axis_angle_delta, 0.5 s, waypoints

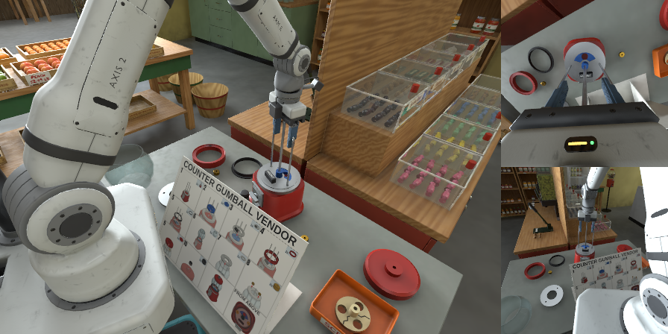R 565 205 300, 4 5 -100, 5 -100 -4, 65. Base. Camera 191 -361 722, 34 70 -63, 91 -42 2

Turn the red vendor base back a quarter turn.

position: -1.5 0.5 -0.1; rotation: 0.01 -0.01 1.00 10.3; gripper: 7.7
base: 0.0 0.0 0.0
